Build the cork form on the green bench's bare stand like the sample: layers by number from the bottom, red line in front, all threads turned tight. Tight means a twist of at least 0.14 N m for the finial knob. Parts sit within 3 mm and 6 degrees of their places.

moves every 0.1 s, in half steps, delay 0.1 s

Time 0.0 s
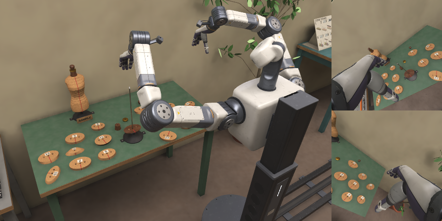C536 R549647605500600500449500586096t515488623i521606624m504606625r487607622l472604602e638622611 L466648537500600500551500414096t515512623i521394624m504394625r487393622l472396602e495645449

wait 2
R498504494495500504500
R494508489488500507500
R489512480479500512500e509508508
R488514472470502516500e514508512
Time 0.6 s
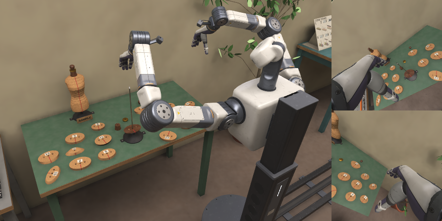C536 R548648603495600492448504586096t515488623i521606624m504606625r487607622l472604602e639623612 L466648537500600500551500414096t515512623i521394624m504394625r487393622l472396602e495645449

R487514462459504519500e518512516
R486512453449506523500e520520522
R484508444439510526500e524524524
R486498437428514529500e528528526
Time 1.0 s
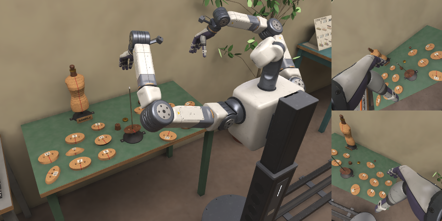C536 R544650592479590461450525583096t515488623i521606624m504606625r487607622l472604602e642626616 L466648537500600500551500414096t515512623i521394624m504394625r487393622l472396602e495645449

R489484432417518527500e534532530
R495468430405522524500e536536530
R499450437394526520500e539538530
R503434446384532515500e542544531
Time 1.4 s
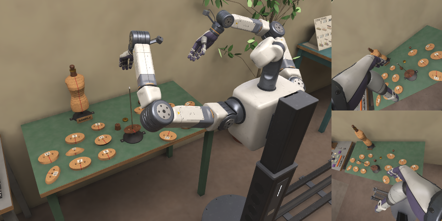C536 R542643577458545421454564561096t515488623i521606624m504606625r487607622l472604602e650633621 L466648537500600500551500414096t515512623i521394624m504394625r487393622l472396602e495645449

R508418465374534508500e546546530
R515410490366534501500e550550527
R519404521357534493500e555552525
R521408549349534487500e556554522
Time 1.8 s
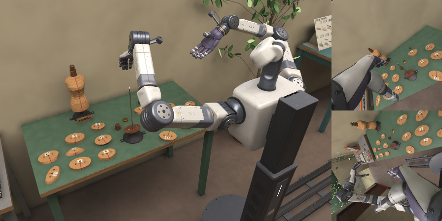C536 R544620575435462435461591486096t515488623i521606624m504606625r487607622l472604602e659642627 L466648537500600500551500414096t515512623i521394624m504394625r487393622l472396602e495645449

R524420578345532482500e558554518
R528442603342528477500e558556515
R530468622338524475500e560556511
R533500635336522474500
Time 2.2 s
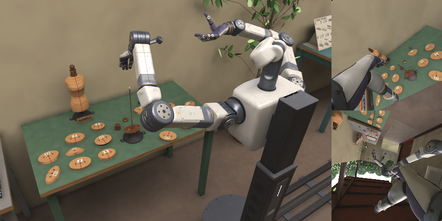C536 R548609595421439501462548421096t515488623i521606624m504606625r487607622l472604602e671652629 L466648537500600500551500414096t515512623i521394624m504394625r487393622l472396602e495645449

R535534641336520474500
R540564637338520475500
R546592622345522478500
R551614603349524479500
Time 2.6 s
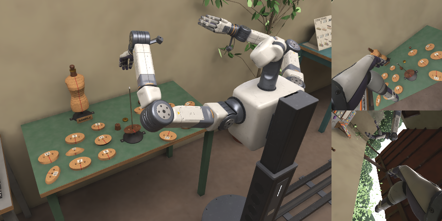C536 R556622625419492558451457424096t515488623i521606624m504606625r487607622l472604602e683662629 L466648537500600500551500414096t515512623i521394624m504394625r487393622l472396602e495645449

R556630581356526479500e560536486
R561640561361528480500e555530482
R567640539373532481500e555522479
R568640518381536479500e545524482
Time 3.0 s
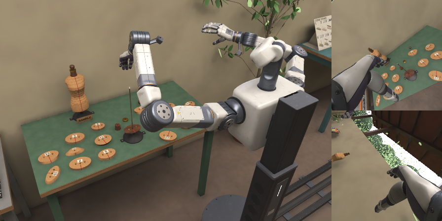C536 R568652638433557547435424499096t515488623i521606624m504606625r487607622l472604602e695669626 L466648537500600500551500414096t515512623i521394624m504394625r487393622l472396602e495645449

R570630501393536480500
R571620487404536479500
R569608478414536479500
R565590472427532479500
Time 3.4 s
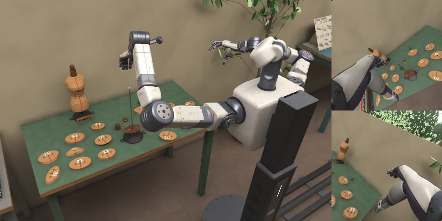C536 R585680633452588506435460565096t515488623i521606624m504606625r487607622l472604602e703673622 L466648537500600500551500414096t515512623i521394624m504394625r487393622l472396602e495645449

R559576471441528480500
R552562472452526482500
R543550474461522483500
R535536477469516486500
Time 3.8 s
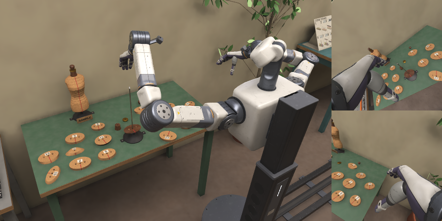C536 R595692628460591485445489583096t515488623i521606624m504606625r487607622l472604602e708674618 L466648537500600500551500414096t515512623i521394624m504394625r487393622l472396602e495645449

R525524483480510491500e508508497
R514512492489506493500
hold
hold
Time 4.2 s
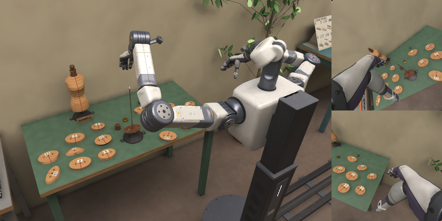C536 R598695625464591478449500586096t515488623i521606624m504606625r487607622l472604602e709675618 L467648537500600500551500414096t515512623i521394624m504394625r487393622l472396602e495645449

R498500501
hold
B500501500
B500507500
B500518500
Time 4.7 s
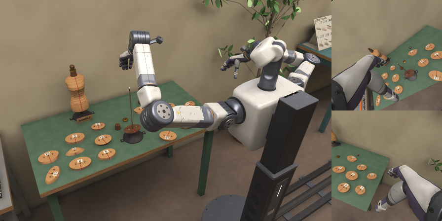C536 R597695625464591478449500586096t515488623i521606624m504606625r487607622l472604602e708675617 L466648537500600500551500414096t515512623i521394624m504394625r487393622l472396602e494645449

B500530500
R491498495500500500500 B500541500
B500550500
B500557500
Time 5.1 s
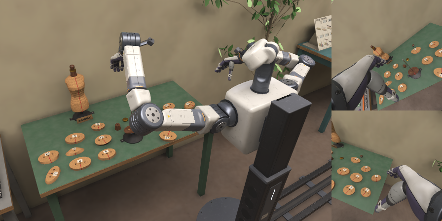C536 R583695616464591478449500586096t515488623i521606624m504606625r487607622l472604602e694675609 L452648528500600500551500414096t515512623i521394624m504394625r487393622l472396602e480645440

R499500498 B500562500
B500566500
B500568500
B500566500
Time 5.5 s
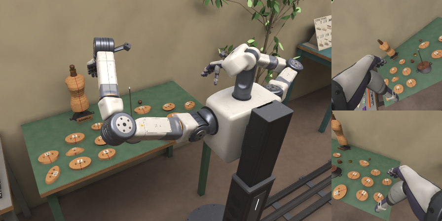C536 R560695602464591478449500586096t515488623i521606624m504606625r487607622l472604602e670675595 L428648514500600500551500414096t515512623i521394624m504394625r487393622l472396602e457645426

B500565500
B500561500
B500554500
B500545500
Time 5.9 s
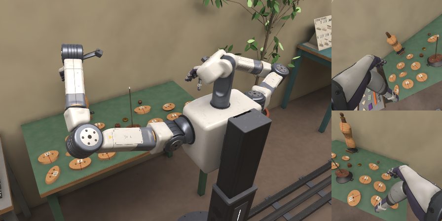C536 R537695588464591478449500586096t515488623i521606624m504606625r487607622l472604602e648675581 L405649500500600500551500414096t515512623i521394624m504394625r487393622l472396602e434645413

B500537500
B500527500
B500515500
hold
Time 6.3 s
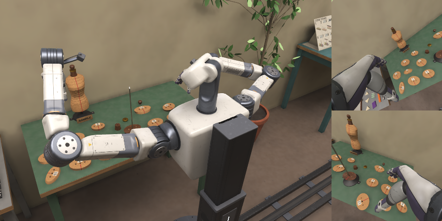C536 R526695582464591478449500586096t515488623i521606624m504606625r487607622l472604602e637675575 L394649494500600500551500414096t515512623i521394624m504394625r487393622l472396602e423645407

hold
B500500500
R501506502e500506500 L501506502e500506500
R496520498e500520500 L495522497e500520500
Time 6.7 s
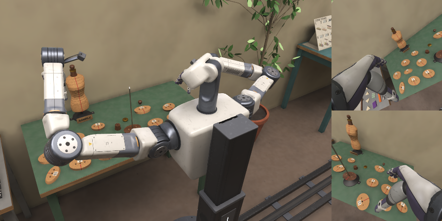C536 R527695583464590478449500586096t515488623i521606624m504606625r487607622l472604602e637675575 L396648495500600500551500414096t515512623i521394624m504394625r487393622l472396602e423645407

R496536498e500536500 L495540497e500538500
R500552500e500548500 L500550500e499550498
R503556500e502550499 L502554503e496554498
R503548500e502544499 L501546502e497548500
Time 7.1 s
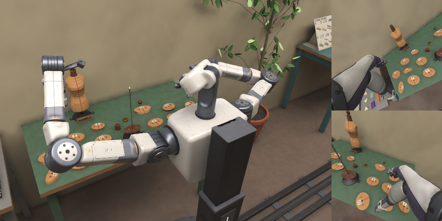C536 R526705582464591478449500586096t515488623i521606624m504606625r487607622l472604602e637684575 L395658494500600500551500414096t515512623i521394624m504394625r487393622l472396602e423655406

R500542500e500540500 L500544500e500544500
R497544500e500544500 L499546498e500544500
R500542500e498544501 L500544500e500542500
R500540500e500540500 L500540500e500540500
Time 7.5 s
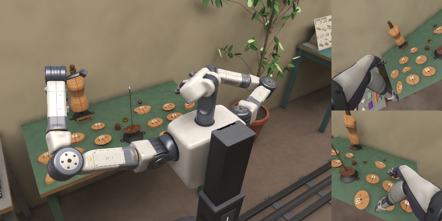C536 R526714582464591478449500586096t515488623i521606624m504606625r487607622l472604602e637693575 L395667494500600500551500414096t515512623i521394624m504394625r487393622l472396602e423664406

R500538500e500538500 L500536500e503538500
R500528500e497536502 L500526500e504528502
hold
R500502500
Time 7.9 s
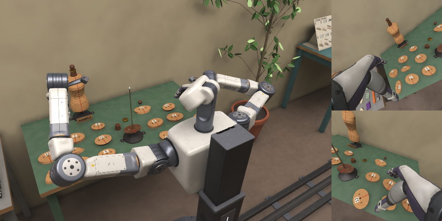C536 R526719582464591478449500586096t515488623i521606624m504606625r487607622l472604602e637699575 L395672494500600500551500414096t515512623i521394624m504394625r487393622l472396602e423669407

L502500499
hold
hold
hold
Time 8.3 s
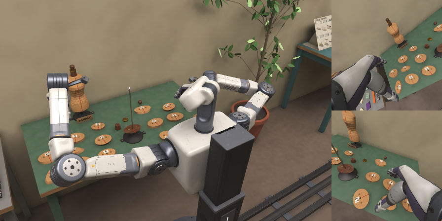C536 R526719582464591478449500586096t515488623i521606624m504606625r487607622l472604602e637699575 L395672494500600500551500414096t515512623i521394624m504394625r487393622l472396602e423669406

Rm500497500
Ri498500500m500480498r500487501l500497502
Ri496500500m500453483r500460494l502476507
Ri495500500m502444459r502439468l506444494
Rm502460454r503449451l507439465
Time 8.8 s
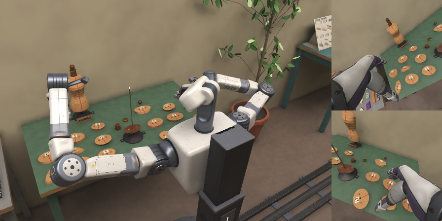C536 R526719582464591478449500586085t515488623i518605624m504571617r487579620l473589608e637699575 L395672494500600500551500414096t515512623i521394624m504394625r487393622l472396602e423669406

Ri498500500m502484467r502475452l504461454
Rr501495474l502490464
Rm500499496l500500488
Rt500502501i500498501r500500498l501501495
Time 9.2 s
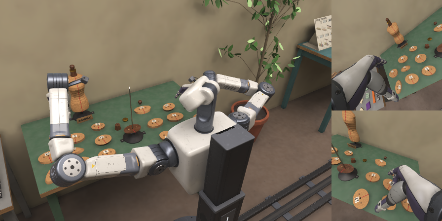C536 R526719582464591478449500586072t515488623i516605624m506544575r490540568l478538563e637699575 L395672494500600500551500414096t515512623i521394624m504394625r487393622l472396602e423669406

R499512508500502500500t500505501i500496501m500500499r500500499
R495528519500504500500
R492548535500508500500t500509502i500493502r500500499l500500499
R488562546501510502500t500502501i500499501
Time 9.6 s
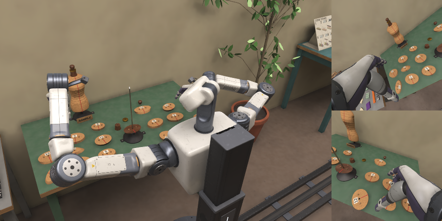C536 R526723585463591479450500587065t515492624i516601625m506543574r490540566l479539560e637701575 L395672494500600500551500414096t515512623i521394624m504394625r487393622l472396602e423669406

R485572552503510500500
R485576555503512500500i499501499
R485580558501512502500
R485580558501512502500
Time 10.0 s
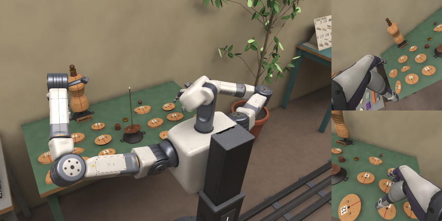C536 R523737596462591483457499590062t515494625i515597626m506544574r490540566l479539560e635707576 L395672494500600500551500414096t515512623i521394624m504394625r487393622l472396602e423669406

R487576554503512500500
R487568548503512500500e483524508
R490554539503510500500e483514508
R491538527501506502500
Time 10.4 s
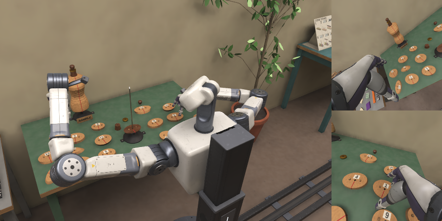C536 R520752606460591486464498593061t515493625i515596627m506543574r490540566l479539560e631712578 L395672494500600500551500414096t515512623i521394624m504394625r487393622l472396602e423669406

R495520517501504502500
L500500500
R500502500
hold
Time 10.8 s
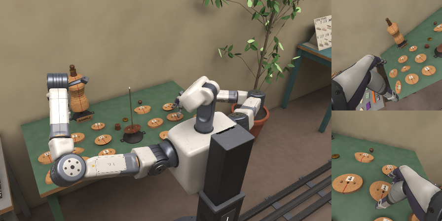C536 R519756609459590488467498594061t515493625i515596627m506543574r490540566l479539560e630713578 L395672494500600500551500414096t515512623i521394624m504394625r487393622l472396602e423669406

hold
R501520502
R501538502
R500546503
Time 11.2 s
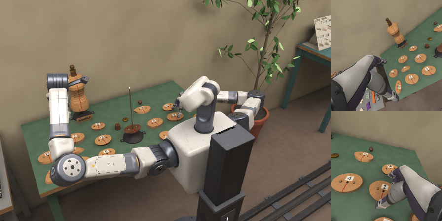C536 R519761610459591488467498594061t515493625i515596627m506543574r490540566l479539560e630714578 L395672494500600500551500414096t515512623i521394624m504394625r487393622l472396602e423669406

R500540503
R500530500
R502522499
R500512500
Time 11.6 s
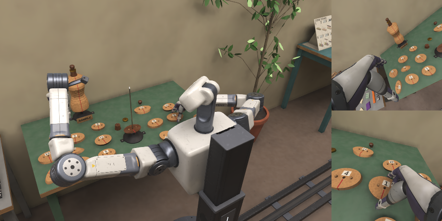C536 R519766610459591488466498594061t515493625i515596627m506543574r490540566l479539560e630717578 L395672494500600500551500414096t515512623i521394624m504394625r487393622l472396602e423669406

hold
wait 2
Rt500511500i500495499
hold
Ri500495499
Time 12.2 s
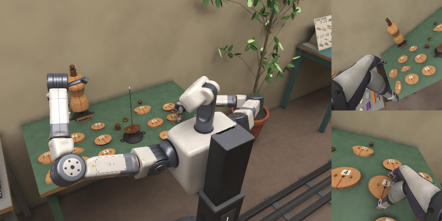C536 R519767610459590488467497594054t515499625i515593627m506543574r490540566l479539560e630717578 L395672494500600500551500414096t515512623i521394624m504394625r487393622l472396602e423669406

Rt499497500i500503500
Rt500501501i501497501m500500498r500500499l500501498
Rt501508501i501490501m500500497r500500497l501500497
R500494500t501515500i501485500m500500497l501501497
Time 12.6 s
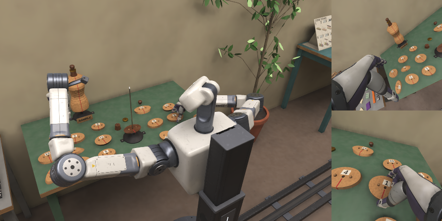C536 R519767610459590488467497594052t515501625i515592626m506544573r490540565l478539559e630717578 L395672494500600500551500414096t515512623i521394624m504394625r487393622l472396602e423669406

R500486500t500514500m500500497r500500497l501501497
R500470500m500500497r500500497
R496452498m500500497l500500498
R487434490500498500500m500500497r500500497l500500498
